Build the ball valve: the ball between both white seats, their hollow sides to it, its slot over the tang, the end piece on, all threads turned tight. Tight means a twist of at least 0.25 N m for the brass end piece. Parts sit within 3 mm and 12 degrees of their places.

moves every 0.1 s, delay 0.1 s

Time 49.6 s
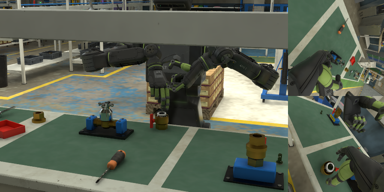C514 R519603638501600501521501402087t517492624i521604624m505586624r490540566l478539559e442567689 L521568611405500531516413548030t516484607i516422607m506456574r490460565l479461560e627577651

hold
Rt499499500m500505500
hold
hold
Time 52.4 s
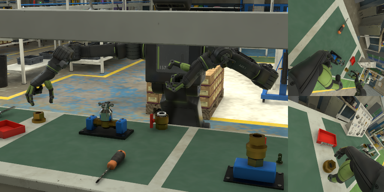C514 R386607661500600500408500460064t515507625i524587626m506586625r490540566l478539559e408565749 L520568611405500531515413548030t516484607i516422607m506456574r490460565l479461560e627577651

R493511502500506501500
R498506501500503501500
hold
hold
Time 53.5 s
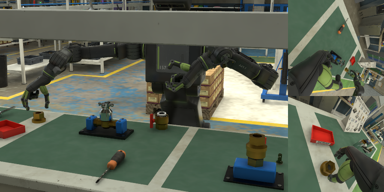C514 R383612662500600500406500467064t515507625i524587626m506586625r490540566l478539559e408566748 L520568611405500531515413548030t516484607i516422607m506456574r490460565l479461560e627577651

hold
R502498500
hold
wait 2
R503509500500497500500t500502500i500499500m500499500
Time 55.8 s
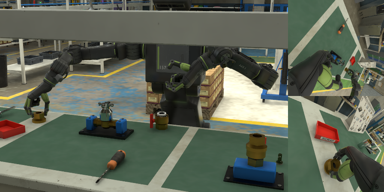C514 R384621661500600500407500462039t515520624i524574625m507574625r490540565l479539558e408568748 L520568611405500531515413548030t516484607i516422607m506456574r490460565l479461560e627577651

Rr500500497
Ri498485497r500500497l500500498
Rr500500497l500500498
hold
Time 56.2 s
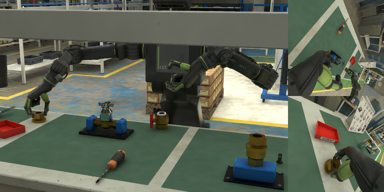C514 R384621661500600500407500462038t515520624i524573625m506573625r490540561l479539555e408568748 L520568611405500531515413548030t516484607i516422607m506456574r490460565l479461560e627577651

R501497501r500501497l500501498
R503491500500499500500
R507483499500498500500
R520476497499494500500r499501499l500501498
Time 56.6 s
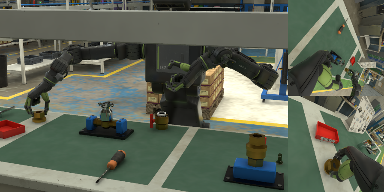C514 R384619661500600501408500461038t515520624i523573625m506573625r490541558l479540553e408568749 L520568611405500531515413548030t516484607i516422607m506456574r490460565l479461560e627577651

R535472495499490500500
R549473493500486500500
R557475490500484500500r500501499l500501499e500493491
R560477489500483500500
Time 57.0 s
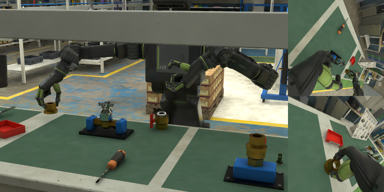C514 R401608659500600500416500446038t515520624i523573625m506573625r490541557l478541551e408566749 L520568611405500531515413548030t516484607i516422607m506456574r490460565l479461560e627577651

R560478490500482500500
R560478490500482500500
R560477490500482500500
R561477490500482500500
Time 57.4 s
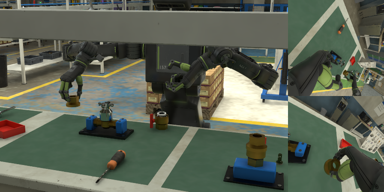C514 R427599654500600499433499426038t515520624i523573625m506573625r490542556l478542550e409564742 L520568611405500531515413548030t516484607i516422607m506456574r490460565l479461560e627577651

R560478490501483500500
R560479490501483499500
R560481490500482499500
R560488490499482500500e514492463
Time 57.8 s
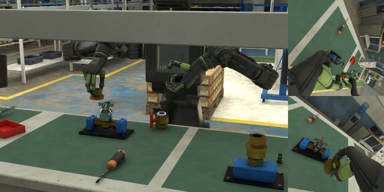C514 R454590650500600500455500411038t515520624i523573625m506573625r490542556l478542550e412562727 L520568611405500531515413548030t516484607i516422607m506456574r490460565l479461560e627577651

R561495490500482500500
R561502490500483499500
R561508490500483499500
R561510490500483500500
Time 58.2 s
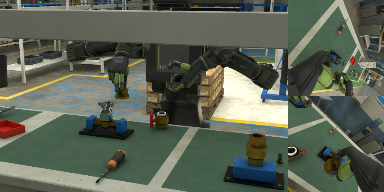C514 R481590645500600500480500402038t515520624i523573625m506573625r490542556l478542550e420560711 L521568611405500531515413548030t516484607i516422607m506456574r490460565l479461560e627577651

R561510490499483500500
R560510490499483499500
R556511491500483499500
R543512494500486499500
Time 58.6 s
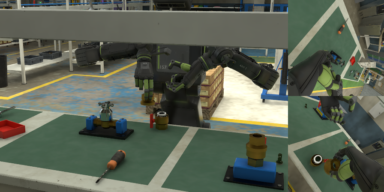C514 R508595640500600500507500400038t515520624i523573625m506573625r490542556l478542550e434562695 L521568611405500531516413548030t516484607i516422607m506456574r490460565l479461560e627577651

R526513497499489500500
R513509499499493500500t501529492r500501500
R505504500500497499500
R502501501500499499500
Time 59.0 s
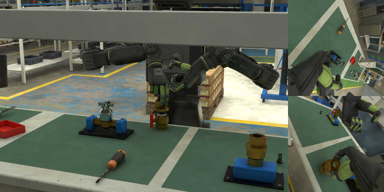C514 R519600639499600500521500402038t515520624i523573625m506573625r490543556l478542550e442565689 L521568611405500531516413548030t516484607i516422607m506456574r490460565l479461560e627577651

hold
hold
R499498501
hold
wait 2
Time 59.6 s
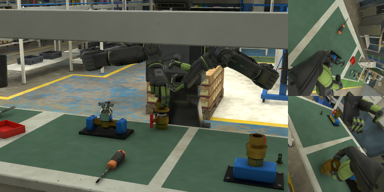C514 R519601639500600500522500402038t514520624i523573625m506573625r490543556l478542550e442566689 L521568611405500531516413548030t516484607i516422607m506456574r490460565l479461560e627577651

hold
R498499502t503529492
hold
hold
R499498501
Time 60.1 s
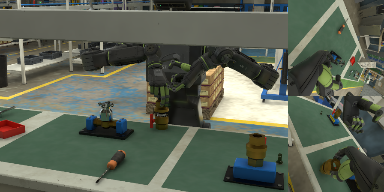C514 R519601639500600500522500402038t514520624i523573625m506573625r490543556l478542550e442566689 L521568611405500531516413548030t516484607i516422607m506456574r490460565l479461560e627577651

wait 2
R500499501
R500501501
R500502501
R500502500
R500502500
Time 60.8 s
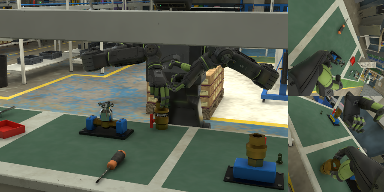C514 R519602638500600500522500402038t514520624i523573625m506573625r490543556l478542550e442566689 L521568611405500531516413548030t516484607i516422607m506456574r490460565l479461560e627577651

R500502500
R500502501
R500502501
R500502501t504529492
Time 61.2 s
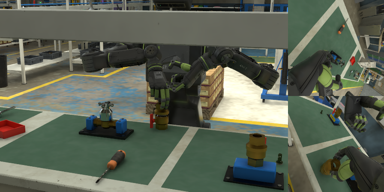C514 R519604638500600500522500402038t514520624i523573625m506573625r490543556l478542550e442567689 L521568611405500531516413548030t516484607i516422607m506456574r490460565l479461560e627577651

R499502501
R499503502
R499503502
R499502501
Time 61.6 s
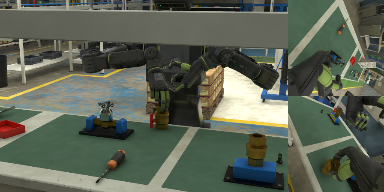C514 R519606638500600500522500402038t516520625i523573625m506573625r490543556l478542550e442568689 L521568611405500531516413548030t516484607i516422607m506456574r490460565l479461560e627577651

R499502501
R500503501
R500502501
R499498501
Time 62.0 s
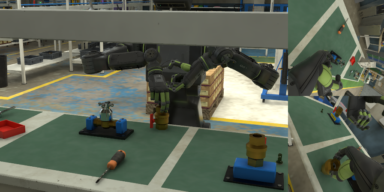C514 R519607638500600500521500402038t516520625i523573625m506573625r490543556l478542550e442569689 L521568611405500531516413548030t516484607i516422607m506456574r490460565l479461560e627577651

hold
hold
hold
hold
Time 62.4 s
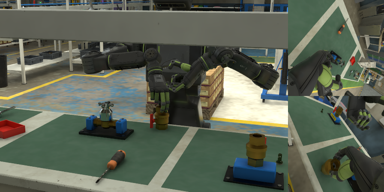C514 R519607638500600500522500402038t516520625i523573625m506573625r490543556l478542550e442569689 L521568611405500531516413548030t516484607i516422607m506456574r490460565l479461560e627577651

hold
R500498501500508500500
R500498501500518500500
R500498501500527500500t502529491
R500498501500535500500
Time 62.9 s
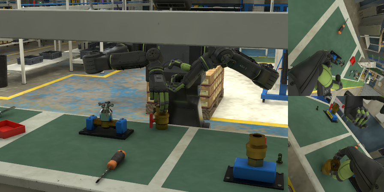C514 R519607638500600500509500400038t516520625i523573625m506573625r490543556l478542550e444569687 L521568611405500531516413548030t516484607i516422607m506456574r490460565l479461560e627577651

R500498501500539500500e530482482
R500498501500539501500e530467483
R499498501500539501500e532461486
R498498501500539500500e534462489
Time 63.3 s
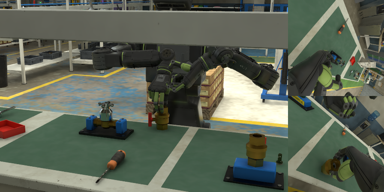C514 R519607638500600500455500411038t515520624i523573625m506573625r490543556l478542550e456561680 L521568611405500531516413548030t516484607i516422607m506456574r490460565l479461560e627577651

R498498501500539500500e533465493
R498498501500539500500e532481494
R498498501500540500500
R499498501500539500500
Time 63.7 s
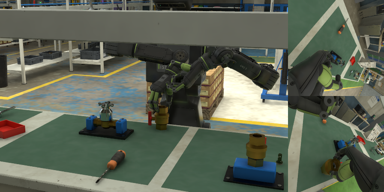C514 R519607637500600500412500452038t515520624i523573625m506573625r490543556l478542550e471548677 L521568611405500531516413548030t516484607i516422607m506456574r490460565l479461560e627577651

R499498502500539500500e526499496
R499498502500539500500e525489499
R499498502500539500500e523490500
R499498502499538499500e521493499
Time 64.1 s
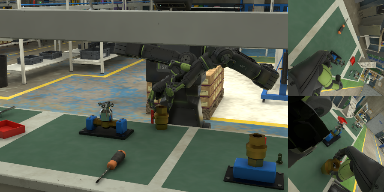C514 R519607637500600500400500510038t515520624i523573625m506573625r490543556l478542550e482547675 L521568611405500531516413548030t516484607i516422607m506456574r490460565l479461560e627577651

R499498501499538499500e518495500
R499498501500529500500e515498500
R499498502500513500500
hold
